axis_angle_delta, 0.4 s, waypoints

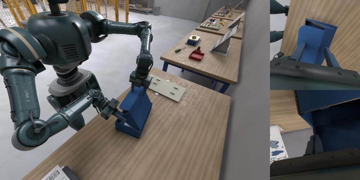R 438 -100 132, 89 4 -45, -4 100 0, 2. L 446 53 209, -7 1 -100, 100 6 -7, 59. Base. Camera 632 -442 697, -29 69 -67, 90 43 5

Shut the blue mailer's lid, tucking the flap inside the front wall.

right position: 0.1 0.0 0.1; rotation: -0.21 0.61 -0.76 0.3; gripper: 0.0
left position: 1.2 0.1 -3.2; rotation: 0.00 1.00 -0.04 9.8; gripper: 6.0
base: 0.0 0.0 0.0
